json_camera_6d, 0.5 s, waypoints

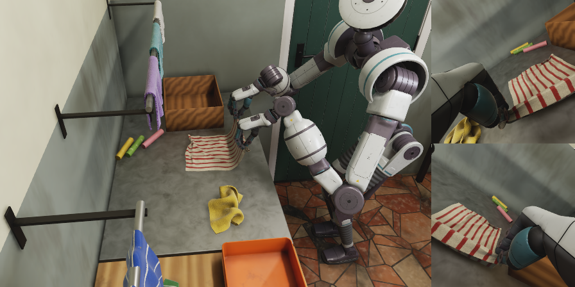R 99 -138 1802, -22 79 57, -97 -12 -20, 0, tips 19 48 154, 30 61 154, 6 60 154. L 121 1 1621, -20 80 57, 97 10 20, 0, tips 20 -47 153, 26 -64 155, 6 -61 154. Base. Camera 1913, -1 -80 -60
{"right": {"position": [0.099, -0.138, 1.802], "rotation": [0.092, 0.598, -0.796, -0.972, -0.120, -0.203], "gripper": 0.000, "thumb": [0.019, 0.048, 0.154], "index": [0.030, 0.061, 0.154], "middle": [0.006, 0.060, 0.154]}, "left": {"position": [0.121, 0.001, 1.621], "rotation": [-0.103, -0.593, 0.799, 0.975, 0.099, 0.200], "gripper": 0.000, "thumb": [0.020, -0.047, 0.153], "index": [0.026, -0.064, 0.155], "middle": [0.006, -0.061, 0.154]}, "base": [0.000, 0.000, 0.000]}

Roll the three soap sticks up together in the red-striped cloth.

{"right": {"position": [0.160, -0.096, 1.846], "rotation": [0.092, 0.597, -0.797, -0.974, -0.112, -0.197], "gripper": 0.000, "thumb": [0.024, 0.075, 0.143], "index": [0.029, 0.045, 0.147], "middle": [0.007, 0.053, 0.150]}, "left": {"position": [0.181, 0.043, 1.665], "rotation": [-0.103, -0.591, 0.800, 0.977, 0.090, 0.192], "gripper": 0.000, "thumb": [0.024, -0.072, 0.144], "index": [0.029, -0.046, 0.147], "middle": [0.007, -0.055, 0.150]}, "base": [0.000, 0.000, 0.000]}
